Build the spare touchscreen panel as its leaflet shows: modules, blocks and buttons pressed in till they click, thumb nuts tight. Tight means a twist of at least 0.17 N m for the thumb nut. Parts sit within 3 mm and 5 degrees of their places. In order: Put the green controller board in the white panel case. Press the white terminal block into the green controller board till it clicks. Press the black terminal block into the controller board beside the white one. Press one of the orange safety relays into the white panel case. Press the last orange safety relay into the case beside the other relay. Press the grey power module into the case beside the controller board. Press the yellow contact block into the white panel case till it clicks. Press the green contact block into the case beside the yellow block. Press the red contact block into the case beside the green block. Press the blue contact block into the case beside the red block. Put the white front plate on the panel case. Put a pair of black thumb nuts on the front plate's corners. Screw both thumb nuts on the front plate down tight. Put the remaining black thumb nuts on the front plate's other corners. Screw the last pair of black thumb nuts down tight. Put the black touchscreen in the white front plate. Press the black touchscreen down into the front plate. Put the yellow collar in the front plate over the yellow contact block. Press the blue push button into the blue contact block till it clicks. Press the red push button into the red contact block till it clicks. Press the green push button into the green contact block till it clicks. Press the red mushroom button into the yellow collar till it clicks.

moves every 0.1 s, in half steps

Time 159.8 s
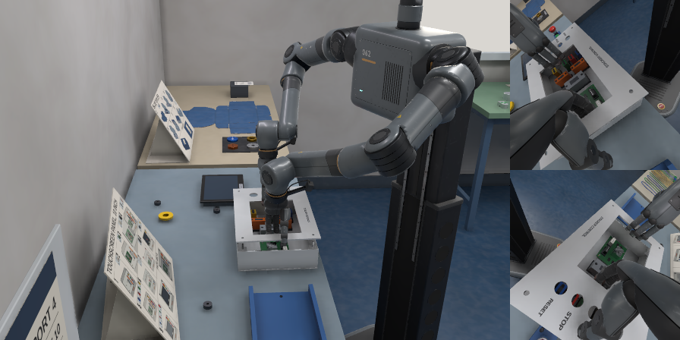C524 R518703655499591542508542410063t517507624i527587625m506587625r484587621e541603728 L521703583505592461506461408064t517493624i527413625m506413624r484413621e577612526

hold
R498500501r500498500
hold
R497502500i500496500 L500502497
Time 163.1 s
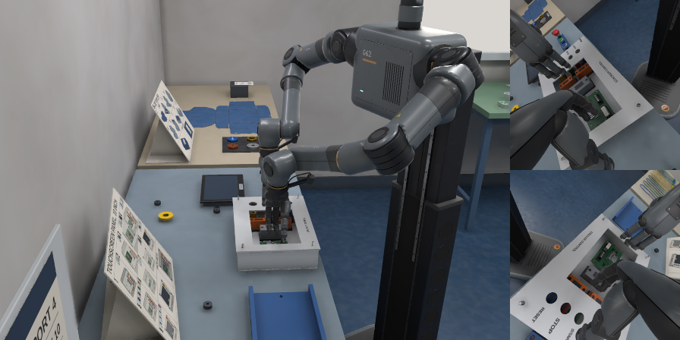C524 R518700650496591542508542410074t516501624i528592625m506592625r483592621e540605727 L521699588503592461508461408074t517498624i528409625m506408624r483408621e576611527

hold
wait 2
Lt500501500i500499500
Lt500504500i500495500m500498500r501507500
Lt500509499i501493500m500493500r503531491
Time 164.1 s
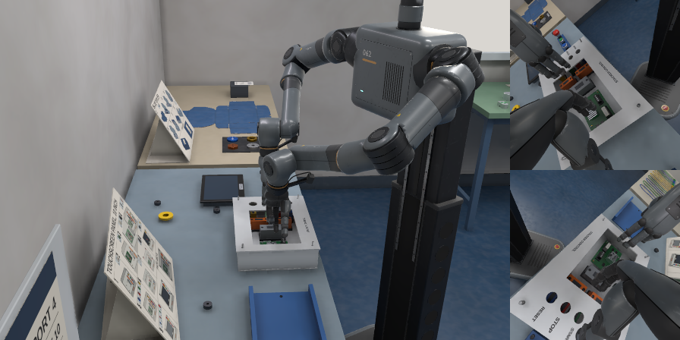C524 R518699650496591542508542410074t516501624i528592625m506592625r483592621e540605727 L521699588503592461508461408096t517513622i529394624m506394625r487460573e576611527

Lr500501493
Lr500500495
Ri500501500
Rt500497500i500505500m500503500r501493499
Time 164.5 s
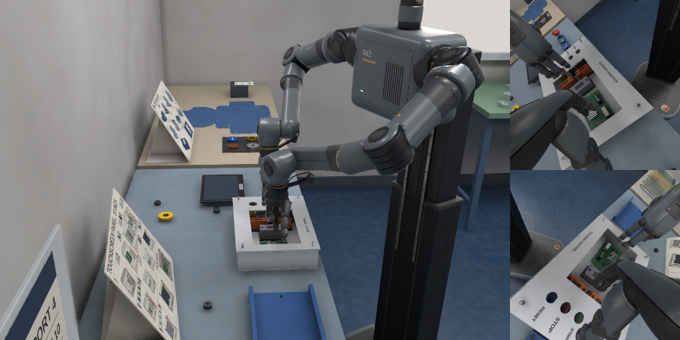C524 R518699650497591542508542410074t516501624i528592625m506592625r483592621e540605727 L521699588503592461508461408096t517513622i529396624m506393625r487460567e576611527

Rt500492499i501510499m500508500r502471491
Rt501488498i501509499m500512500r504452469
Rt501489498i501509498m500512500r503458455
Rr501479457
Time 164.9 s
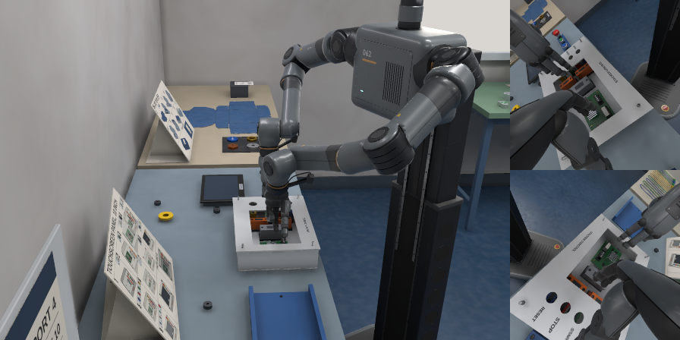C524 R518699650497591542508542410096t517489622i529604624m506605625r487541583e540605727 L521699588503592461508461408096t517513622i529396624m506393625r487460567e576611527

hold
Rt500499500r500500491
Rr500500497
hold
hold
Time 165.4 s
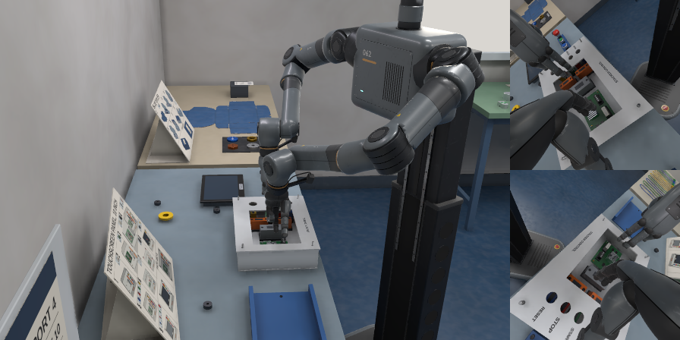C524 R518699650497591542508542410096t517487622i529606623m506607625r487540567e540605727 L521699588503592461508461408096t517513622i529396624m506393625r487460567e576611527

R478496508497512500500t500505502i499490502m500495500 L486494486503488500500t500495502i499505501m500505500
R450492518494524500500t500511502i498484502m500489500 L467488470507474502500t500489502i499511501m500511500
R421488530490538501500t500511502i499485501m500489500 L450484453510458502500t500489502i499510500m500512500e515492480
R402484538488548502500t500510501i499489500m500489500 L437480441514448504500t500490501i499507499m500512500e513490478
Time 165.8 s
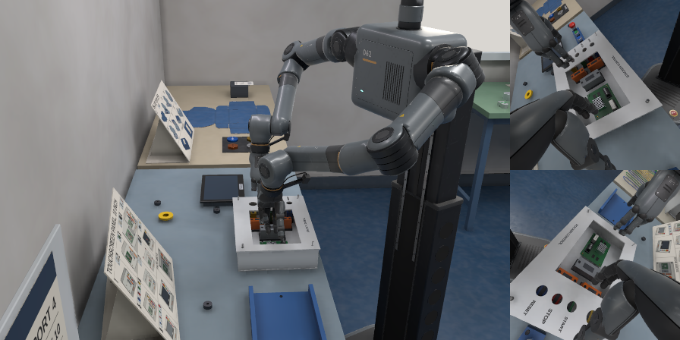C524 R508698654503592538492538408081t517496624i528591625m506597625r487540567e539601728 L514697582509594466526465410083t517504624i528407626m506403625r487460567e577611524

R394482542487552503500t500510500i499490500m500489500 L430478436514444507500t500489500i499507499m500512500
R393482543488554505500t500509500i499489500m500488500 L432478434514442507500t500491500i499510500m500512500
R394484542490552506500t500509500i499490500m500488500 L435476435512442508500t500491500i499511500m500512500
R394484542488552507500t499509500i500496500m500489500 L436476436511442509500t500490500i499511500m500510500
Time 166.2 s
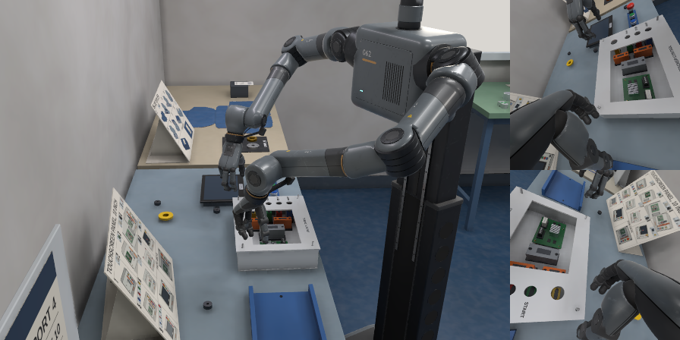C524 R484695662514596526455530416057t517507624i526578625m506583625r487540567e539598729 L499692568516597482564476427059t517493624i527417625m506418625r487460567e581610521

R395482543489552509500t499509500i500497500m500495500 L435478435509442514500t500491500i500504500m500505500
R397482542489552509500t500503500 L433478436507444515500t500502500m500501500
R396482541492552509500t501506499i499494499m500494499r500500499 L437478438506444513500t500493499i499507499m500507499r500500499
R396484541493554511500t500500499i500499500m500498500r500500499 L436478439504442515500t500500499i500503500m500502500r500499500
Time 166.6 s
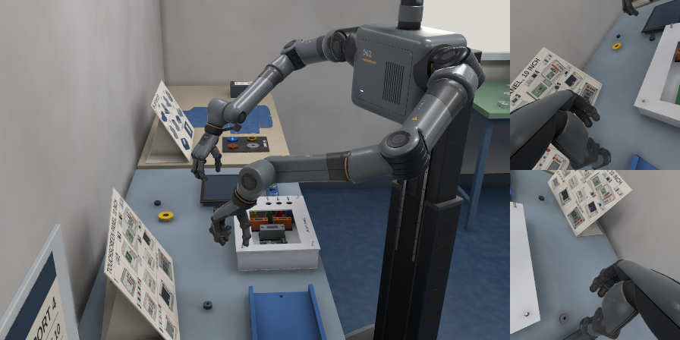C524 R461691671516598512423520439044t517515624i526575625m506577625r487540567e538601727 L485687554512599495591487461047t517487624i526423625m506424625r487460566e583611520

R397484542495554512500t500502500i500499500m500498500r500500501 L436478439503442516500t500496500
R397484542496552514500t500501500i500502500m500501500r500500501 L438480442502446514500t500498500r500500501
R397484539496552514500t500502500 L450484453500456513500e487506516
R396484538497552513500 L466488469498468510500
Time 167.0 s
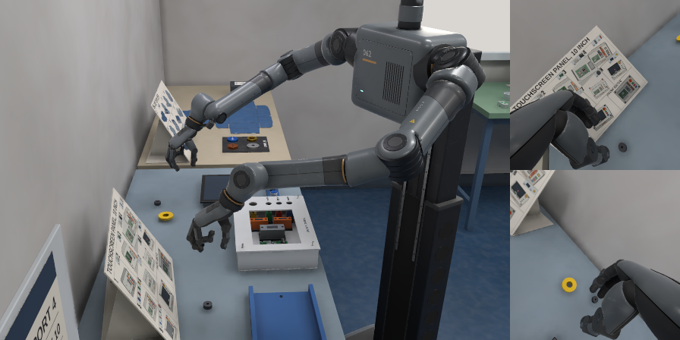C524 R437688680511599502404511475041t517517624i526575625m506575625r487540567e534609721 L472682542503600501600497499041t517483624i526425625m506425625r487460567e581613523

R396484538500554513500i500501500 L482494484498482507500
R402484535502552514500
R422486529503540513500
R444490518503528510500
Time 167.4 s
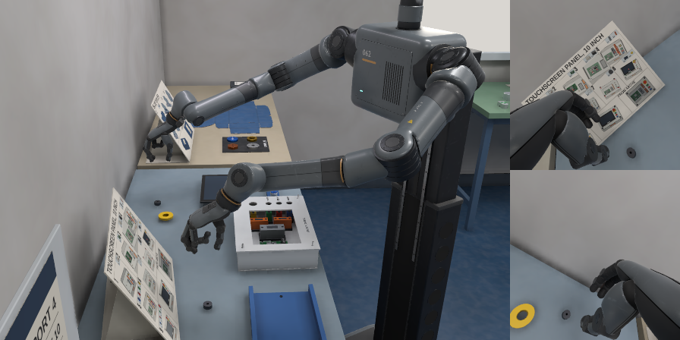C524 R416684688502600499401503512041t517518623i526575625m506575625r487540567e525615708 L469682540500600501600500508041t517482624i526425625m506425625r487460567e580614524

R471494509502516506500
hold
hold
hold
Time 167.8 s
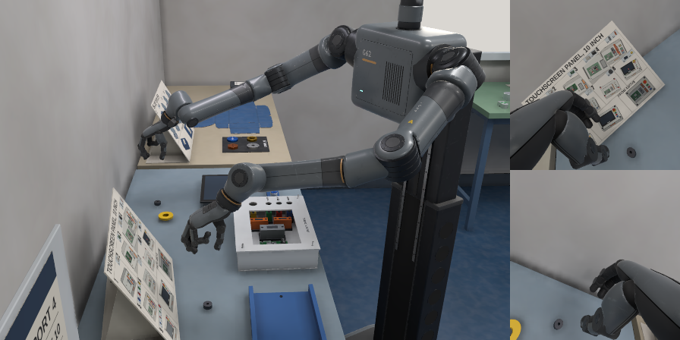C524 R412684689500600499402500519041t517518623i526575625m506575625r487540567e522616704 L469682540500600500600500507041t517482624i526425625m506425625r487460567e580614524

hold
hold
R500508500e497504500 L500508500e498508501
R500522500e497520500 L500522500e498522501
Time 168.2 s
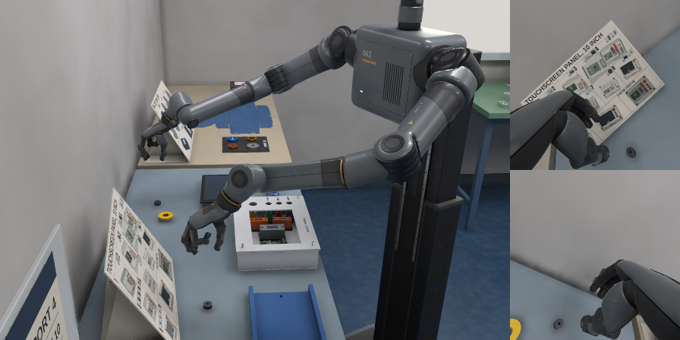C524 R412685689500600500402500519041t517518623i526575625m506575625r487540567e522616704 L469683540500600500600500507041t517482624i526425625m506425625r487460567e580615524

R500536500e499534498 L500536500e498534501
R500548500e499542496 L500546500e498540504
R500544500e499540496 L500544500e500540503
R499536498e499536498 L500538500e498538501
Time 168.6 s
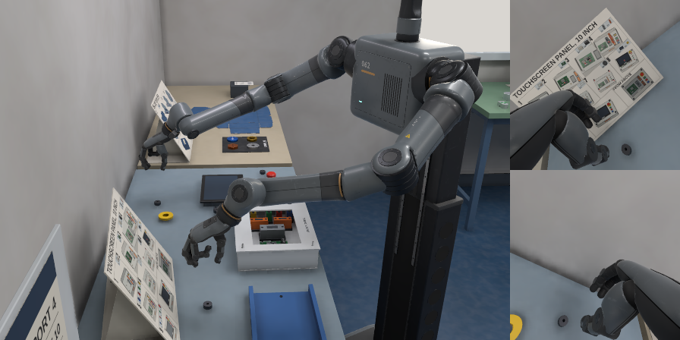C524 R412695689500600500402500519041t517518623i526575625m506575625r487540567e522625703 L469693540500600500600500507041t517482624i526425625m506425625r487460567e580623525

R500534500e498536501 L500534500e497536500
R502536499e498538501 L501536502e499538498
R502538499e500540500 L501538502e500540500
R500540500e500538500 L500540500e500540500
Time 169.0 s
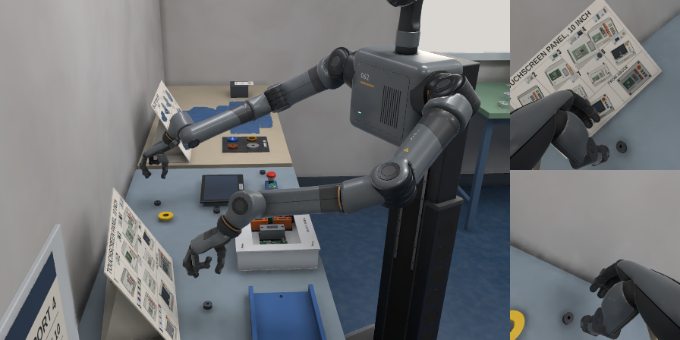C524 R412703689500600500402500519041t517518623i526575625m506575625r487540567e522633703 L469701540500600500600500507041t517482624i526425625m506425625r487460567e580631525

R500538500e500538500 L500538500e500538500
R500534500e500538500 L500536500e499536498
R500528500e501534504 L502528499e500534497
R500516500e500524506 L502514499e500524494
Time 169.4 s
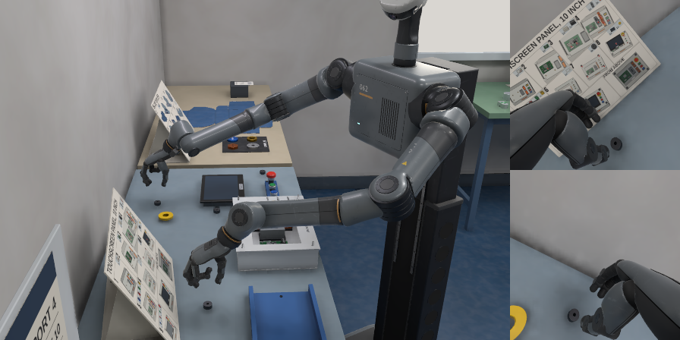C524 R412711689500600500402500519041t517518623i526575625m506575625r487540567e522641704 L469708540500600500600500507041t517482624i526425625m506425625r487460567e580640525

hold
R501498502
hold
hold
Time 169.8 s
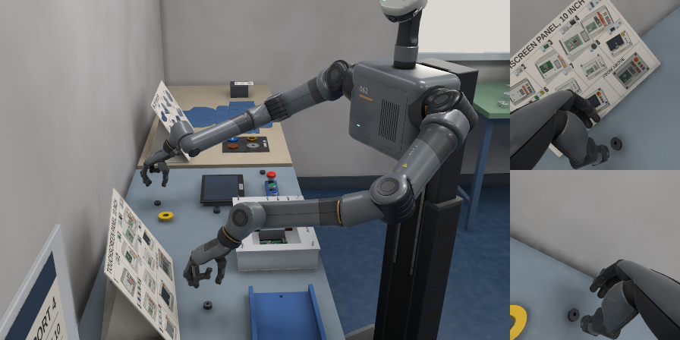C524 R412710689500600500402500519041t517518623i526575625m506575625r487540567e522642704 L469708540500600500600500507041t517482624i526425625m506425625r487460567e580641524

R500518500 L500518500
R500534500 L500536500
R500540500 L500542500
R500538500 L498536501
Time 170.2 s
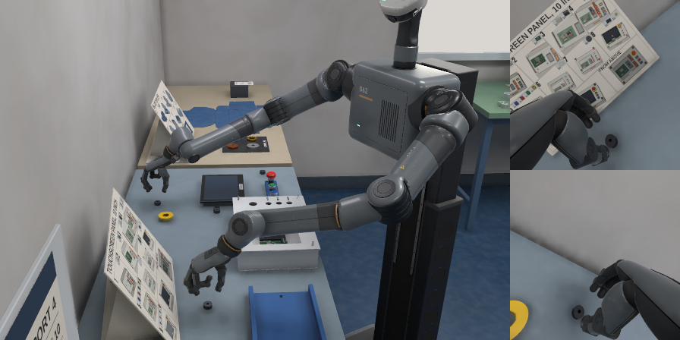C524 R412717689500600500402500519041t517518623i526575625m506575625r487540567e522644701 L469715540500600500600500507041t517482624i526425625m506425625r487460567e580643527

R502524499 L501522502
hold
L502500499
hold
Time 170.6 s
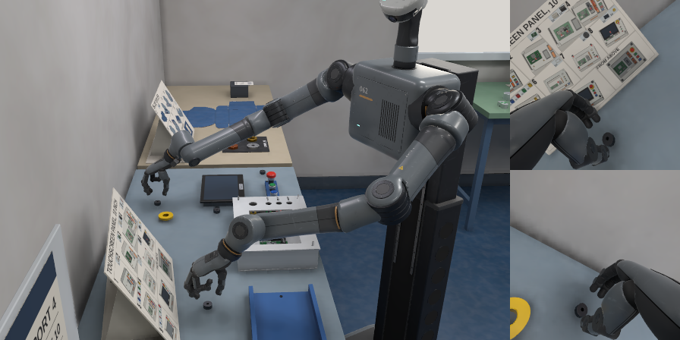C524 R412719689500600500402500519041t517518623i526575625m506575625r487540567e521646700 L469717540500600500600500507041t517482624i526425625m506425625r487460567e579644528

R500502500 L500502500
R498516501 L500516500
R500530500 L499530498
R500536500 L499536498
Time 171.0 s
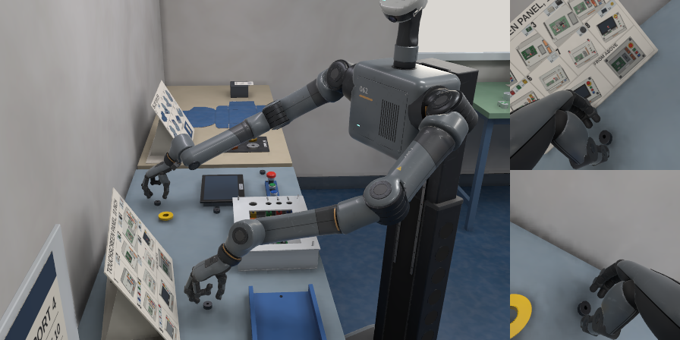C524 R412724689500600500402500519041t517518623i526575625m506575625r487540567e521647697 L469721540500600501600500507041t517482624i526425625m506425625r487460567e579645530

R500536500t500503500i500497500m500497500 L499532498t500497500i500504500m500503500
R500528500t500508500i499492500m500492500 L500526500t500492500i499509500m500509500
R501520502t500512500i499488500m500488500 L500520500t500488500i499512500m500512500
Rt500505500i500495500m500496500 L500510500t500490500i499506500m500505500
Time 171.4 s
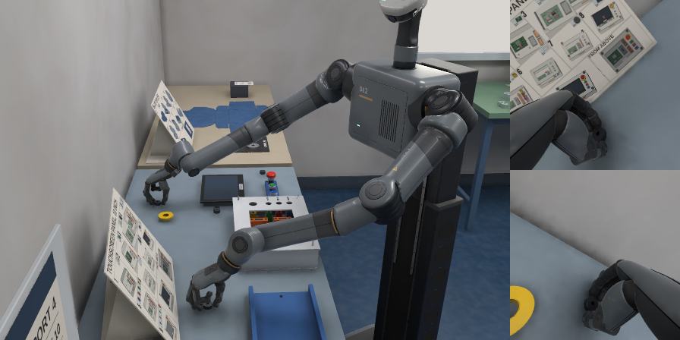C524 R412730689500600500402500519023t517526624i525566625m506566625r487540567e520648693 L469727540500600501600500507022t517473624i525435625m506435625r487460567e577647534

Rt501510498i500495499m500495498r500500498 Lt500496500i500504500m500505500
Rt499500500i500497500m500498500r500500499 L502500499499500498500t500499499i500504499m500502499
R500500500t500499500i500499500m500497500 Lt501493498i499508498m500506498r500500497
Rt501511497i499493498m500495498r500500499 Lt501491497
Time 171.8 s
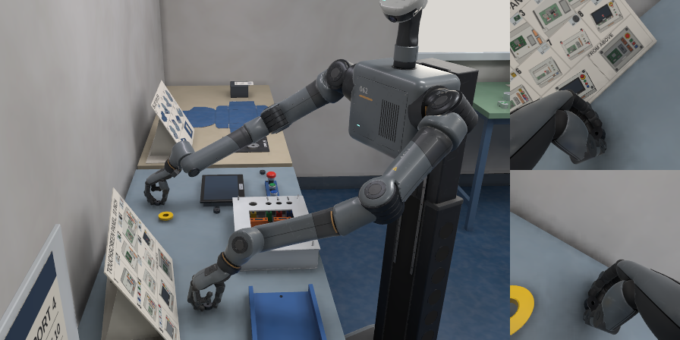C524 R412729689500600500402500519020t517527623i525565625m506563624r487540566e520648692 L469727539500600500600500507018t517472623i525437625m506438624r487460565e577647534

Rt503527490i499487495m500489495r500500497 L500498500t501491498m500504499r500500497
Rt504531487i499485494m500488494 L500490500t501490497i499507498r500500497
Rt504526490i499485495m500491496r500500497 L500482500t501489497m500504499r500500497
R502492499t504520493i499486496m500492497r500500497 L500476500r500500497
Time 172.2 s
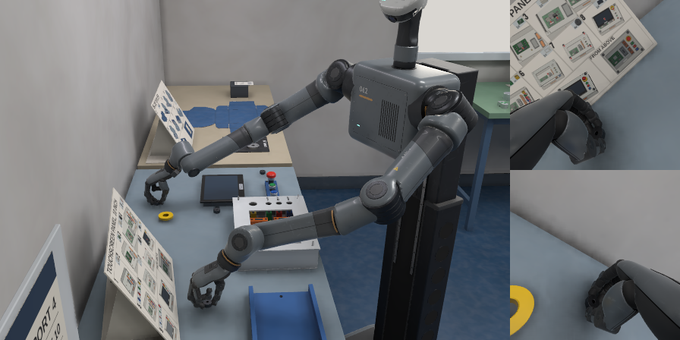C524 R412729689500600500402500519014t516532622i525565624m506561623r487540562e520648692 L469724539500600500600500507017t516471623i525437625m506438624r487460562e577647533

R502482499t503515496i499488497m500495499 L500474500r500500497
R501474502t503513496i499489497r500500497 L500482500t502491498
R500472503t502512497i499490497m500496499 Lr500499497
R500484500t502510498i499492498m500498499r500501497 Lt502492498i499506498
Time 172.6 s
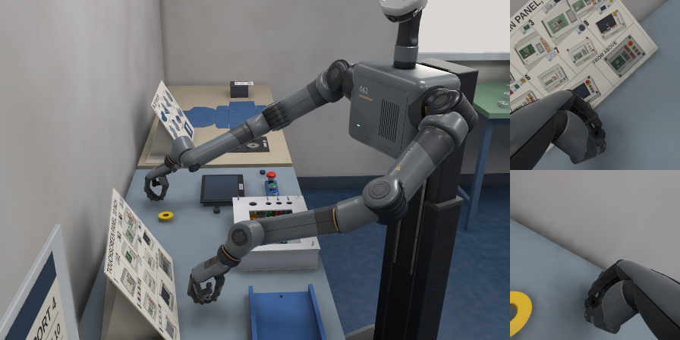C524 R412724689500600500402500519015t517531623i525564625m506561623r487540559e521647696 L469721539500600500600500507017t517471623i525437625m506439624r487459558e578646531

Rt502509498 Lm500503498
Rt502508498i499493498m500499499 Lm500502499r500499499
Rt502507498i499494498r500501499 Lt501493498
R500494500500498500500t502506498 L504498499t501492498r500499499
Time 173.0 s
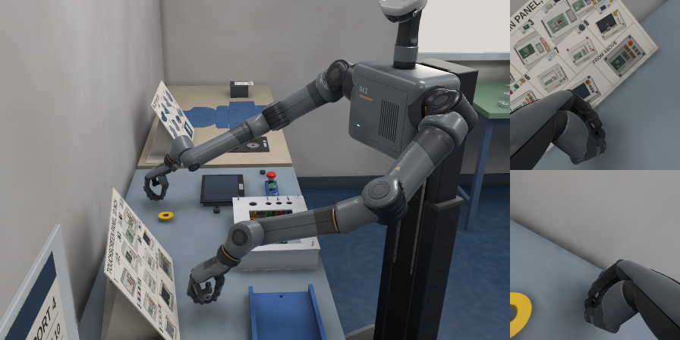C524 R412724689500600500402500518016t517530623i525564625m506561623r487542557e521647696 L469722539500600500600500507017t517471623i525437625m506439624r487458557e578646531

R500474500502488499500t502507498r500501499 L523492502t501491498m500503499
R502448499500474500500t502509498m500499500 L547484503500498500500
R509420495500456500500t502512497i499492498m500498500 L565478503500482500500t501489498e562512453
R522402486500444500500t502515496i499491498m500496499 L576474504500464500500t501488497i499507498m500504498
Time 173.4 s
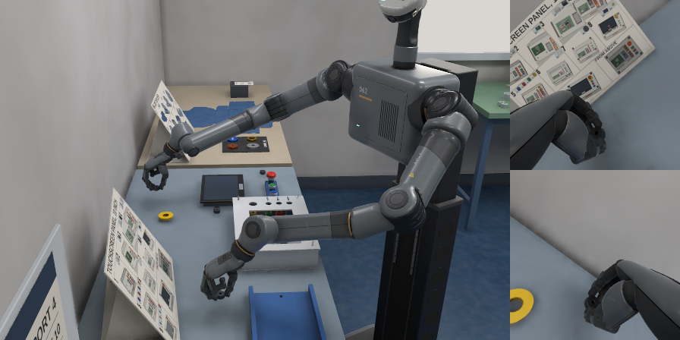C524 R413711688500600501400500493016t517531623i525565625m506561623r486542556e522642705 L480718540500600500599500517017t517471623i525437625m506439624r486458556e587647524

R549420465500438500500t502516495i499489497m500495498e525436576 L576474504500452500500t502487497i499508498m500505498
R572452442500438500500 L572476505500446500500
R587480432500438497500t502515496i499488497m500494498 L569476505500442500500t502489497m500504499
R590494430500436497500t502514496m500495498 L569478502500442500500t501490497i499507498
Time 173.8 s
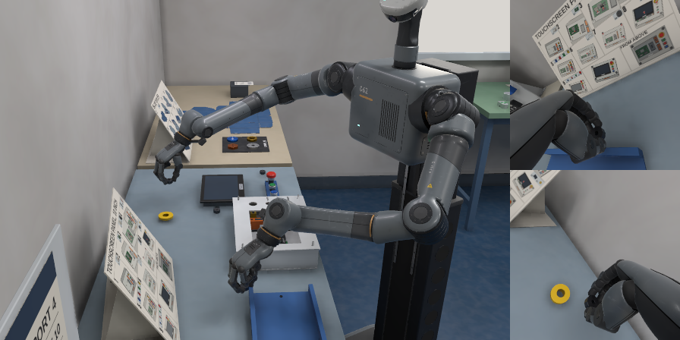C524 R429702676500600501414500449015t517531623i525564625m506560623r486542556e529630719 L496712541499600500584501555016t517471623i525437625m506439624r486458556e600654521

R590500427499436498500t502513497i499489497 L569478502499442498500t501491498m500503499
R592500426499438498500t502512497i499491497m500497499 L569478505500442497500t501492498i500506498e523522515
R592500426499438498500t502510498i499492498m500498500 L570478506500442497500t501493498e520522517
R591500429500438497500t502508498i499493498m500499500 L569478505499442498500m500502499e518526521
